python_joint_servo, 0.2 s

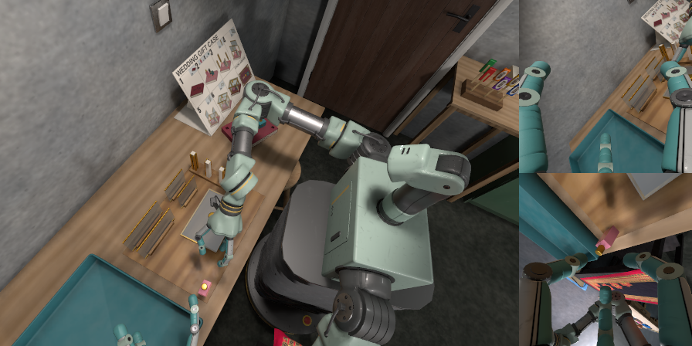R joints 95 14 -91 115 -116 62 81, 398 146 159, 7 61 -79, -98 -9 -15, 54, tips 0 -35 147, 30 18 147, -30 17 147. L joints 19 46 32 119 -103 87 -142, 458 338 321, 68 -73 -7, -73 -68 -10, 142, tips 0 82 147, 71 -41 147, -71 -41 147. Torso joints 281. Camera 332 302 928, 1 -50 -86, -96 -24 13
right.servo_j([1.651, 0.249, -1.588, 2.009, -2.021, 1.076, 1.406])
right.gripper.move(0.054)
right.move_thumb(0.000, -0.035, 0.147)
right.move_index(0.030, 0.018, 0.147)
right.move_middle(-0.030, 0.017, 0.147)
left.servo_j([0.331, 0.804, 0.559, 2.074, -1.792, 1.520, -2.477])
left.gripper.move(0.142)
left.move_thumb(0.000, 0.082, 0.147)
left.move_index(0.071, -0.041, 0.147)
left.move_middle(-0.071, -0.041, 0.147)
torso.move(0.281)

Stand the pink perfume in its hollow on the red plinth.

right.servo_j([1.558, 0.126, -1.568, 1.912, -2.141, 1.064, 1.617])
right.move_middle(-0.030, 0.018, 0.147)
